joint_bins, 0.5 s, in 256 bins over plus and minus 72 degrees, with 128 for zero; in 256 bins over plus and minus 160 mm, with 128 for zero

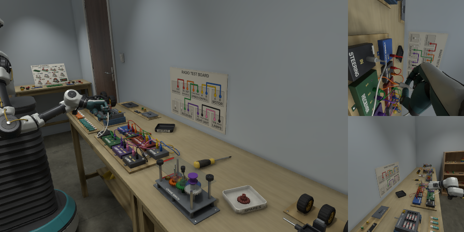R joints -5 39 115 -8 -58 -10, 466 -476 136, 27 -75 -60, 95 30 7, 0, tips 18 36 105, 19 56 107, 7 46 62, -10 43 55, -22 42 51. Torso joints 341. Base. Camera 82 -1684 533, 53 79 -31, 82 -57 -3

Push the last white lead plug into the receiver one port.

126 120 113 119 145 130 0 127 119 135 126 135 135 128 128 127 127 129 127 128 129 127 128 128 128 128
